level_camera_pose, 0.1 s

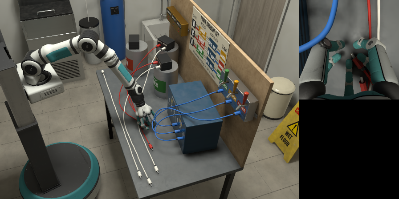R 2 1423 1304, 35 89 -31, -66 46 59, 42, tips 0 -29 147, 27 -9 146, 17 23 146, -17 23 147, -27 -9 146. Base. Camera 1452, 0 68 74, 100 0 0
R501856576535589469434546559042t500500500i500500500m500500500r500500500l500500500 B500500500

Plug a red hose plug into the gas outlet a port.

R501855576535589469434547559042
